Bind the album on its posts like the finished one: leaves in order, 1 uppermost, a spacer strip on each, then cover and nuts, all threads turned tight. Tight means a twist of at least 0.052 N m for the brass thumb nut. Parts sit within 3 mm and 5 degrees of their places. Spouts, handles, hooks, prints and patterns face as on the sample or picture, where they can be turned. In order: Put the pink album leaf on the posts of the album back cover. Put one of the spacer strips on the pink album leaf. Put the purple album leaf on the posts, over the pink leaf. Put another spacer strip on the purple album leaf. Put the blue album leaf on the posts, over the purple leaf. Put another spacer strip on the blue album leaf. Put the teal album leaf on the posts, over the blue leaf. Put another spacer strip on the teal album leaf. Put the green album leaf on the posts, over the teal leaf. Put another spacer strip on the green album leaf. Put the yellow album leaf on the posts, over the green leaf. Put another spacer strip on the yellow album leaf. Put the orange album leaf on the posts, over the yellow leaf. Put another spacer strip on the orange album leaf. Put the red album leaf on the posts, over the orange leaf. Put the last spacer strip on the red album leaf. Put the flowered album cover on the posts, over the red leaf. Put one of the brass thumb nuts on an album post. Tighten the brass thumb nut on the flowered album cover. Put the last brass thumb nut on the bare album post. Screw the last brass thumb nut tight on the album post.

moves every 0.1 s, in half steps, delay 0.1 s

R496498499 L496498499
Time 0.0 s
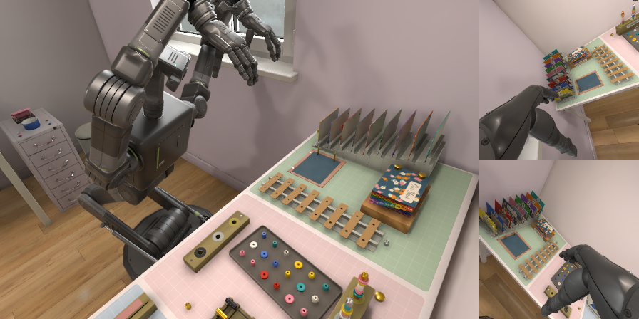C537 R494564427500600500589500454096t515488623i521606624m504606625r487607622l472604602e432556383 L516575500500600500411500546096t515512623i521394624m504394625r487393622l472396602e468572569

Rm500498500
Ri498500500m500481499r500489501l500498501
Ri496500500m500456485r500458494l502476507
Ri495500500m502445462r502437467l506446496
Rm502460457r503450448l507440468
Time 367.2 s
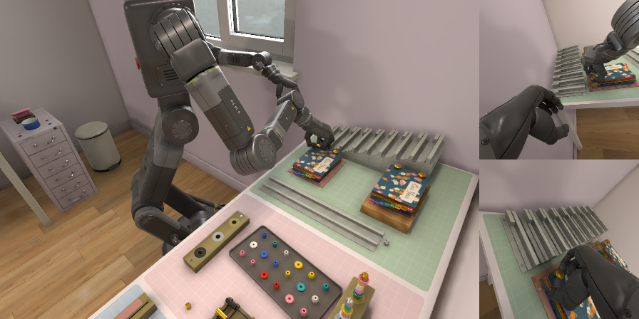C537 R567650460505600499598495479007t518531606i518562608m507545563r490543555l478542551e503606395 L546632514505593463407518532031t515476624i521430625m504431625r488430622l472428609e454591580

R497498497500564500500t499506497i502491496
R497498497500562500500t499507496i502490495
R496498499500558500500e508502564
R496498499500538500500
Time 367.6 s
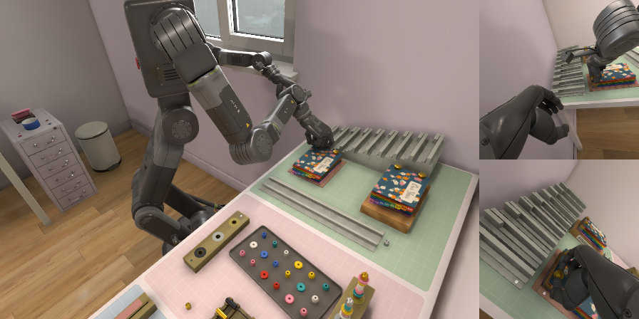C537 R567651460504600497579495439007t518531606i518561608m507545563r490543555l478542551e502609410 L546632514505593463407518532031t515476624i521430625m504431625r488430622l472428609e454591580

R497498497500516500500
Rt499506497
R499500498500500500500t500507496
hold
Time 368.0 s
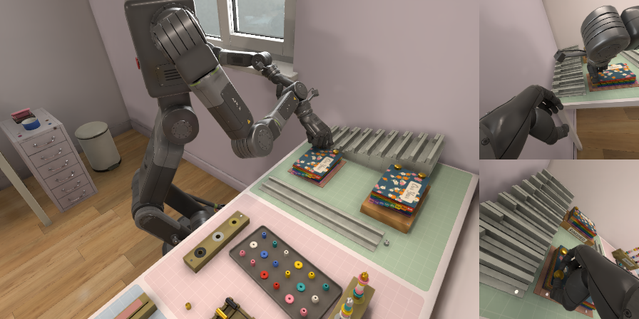C537 R567650460504600496567495426007t518531606i518561608m507545563r490543555l478542551e504609415 L546632514505593463407518532031t515476624i521430625m504431625r488430622l472428609e454591580

hold
Rt499507496
hold
Rt499505497i501493496
R497498497500502500500t500502499i500498499
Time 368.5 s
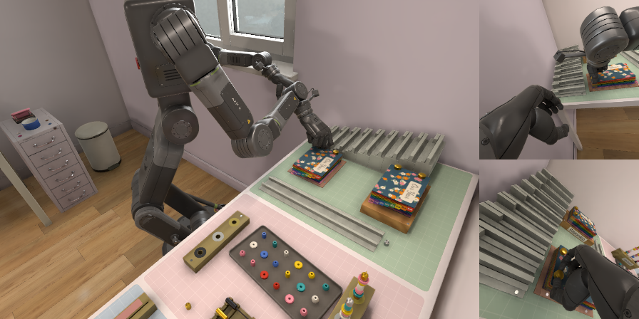C537 R567651460504600496566495425007t518531606i518562608m507545563r490543555l478542551e504609415 L546632514505593463407518532031t515476624i521430625m504431625r488430622l472428609e454591580

R499498498500496500500t500499500i500501500
R499498498500462500500t500498500i500501500e504496453
R501500496500422500500t500497500i500502500
R501500496500394500500t500497501i500502500
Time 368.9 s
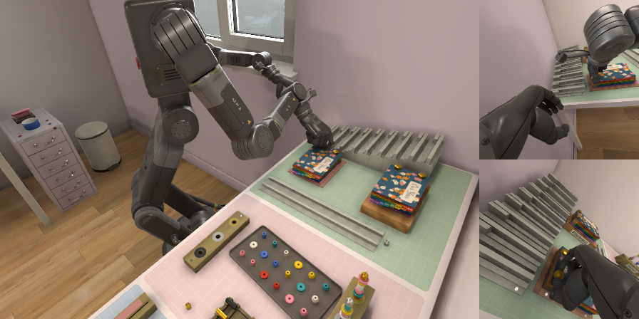C537 R567651460504600496576494436009t519530606i518563608m507545563r490543555l478542551e504609413 L546632514505593462407518532031t515476624i521430625m504431625r488430622l472428609e454591580

R500498498502382500500t499495501i499505500m500499502r500499502l500499501e509460366
R500496500502378500500t499497500m500499506r500498504l501498503
R500498502502380500500t499499499r500497505l501498506
R499498504502378500500m500500506r500499506l500500504
